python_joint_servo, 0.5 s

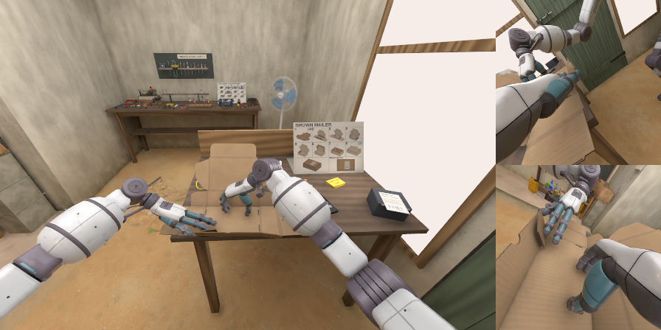R joints 73 15 -40 83 61 -80 -33, 781 49 842, 0 1 -100, 28 96 1, 70, tips 21 12 153, 30 102 154, 6 103 154. L joints 66 47 -40 83 107 -80 -78, 695 256 804, -2 -24 -97, 9 97 -24, 35, tips 73 -128 92, 37 -177 120, 6 -190 126. Torso joints 437. Base. Head 0 31. Camera 223 0 1414, 85 0 -52, 0 -100 0
right.servo_j([1.277, 0.266, -0.695, 1.455, 1.062, -1.389, -0.582])
right.gripper.move(0.070)
right.move_thumb(0.021, 0.012, 0.153)
right.move_index(0.030, 0.102, 0.154)
right.move_middle(0.006, 0.103, 0.154)
left.servo_j([1.152, 0.818, -0.695, 1.452, 1.861, -1.400, -1.357])
left.gripper.move(0.035)
left.move_thumb(0.073, -0.128, 0.092)
left.move_index(0.037, -0.177, 0.120)
left.move_middle(0.006, -0.190, 0.126)
torso.move(0.437)
base.move(0.000, 0.000, 0.000)
head.move(0.000, 0.550)

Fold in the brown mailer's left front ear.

right.servo_j([1.270, 0.265, -0.700, 1.440, 1.059, -1.382, -0.592])
right.gripper.move(0.069)
right.move_thumb(0.021, 0.013, 0.153)
right.move_middle(0.006, 0.103, 0.155)
left.servo_j([1.171, 0.811, -0.687, 1.409, 1.866, -1.429, -1.379])
left.move_thumb(0.072, -0.128, 0.092)
left.move_index(0.038, -0.177, 0.119)
left.move_middle(0.006, -0.190, 0.125)
